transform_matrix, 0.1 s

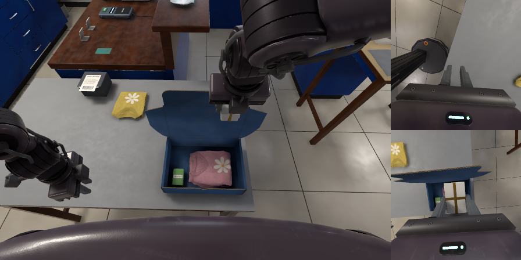R 415 -85 367, 30 -2 -95, -3 -100 1, 44. L 276 324 173, 0 0 -100, 97 23 0, 20. Base. Head 0 57. Camera 123 1 720, 54 0 -84, 0 -100 0
right matrix: 0.952 -0.034 0.303 0.415 -0.030 -0.999 -0.018 -0.085 0.304 0.008 -0.953 0.367; gripper: 0.044
left matrix: -0.233 0.973 0.002 0.276 0.973 0.233 0.000 0.324 -0.001 0.002 -1.000 0.173; gripper: 0.020
base: 0.000 0.000 0.000
head: -0.001 1.000

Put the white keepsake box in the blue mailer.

right matrix: 0.953 -0.033 0.302 0.415 -0.030 -0.999 -0.016 -0.062 0.302 0.006 -0.953 0.332; gripper: 0.043
left matrix: -0.232 0.973 0.000 0.277 0.973 0.232 0.000 0.324 0.000 0.000 -1.000 0.172
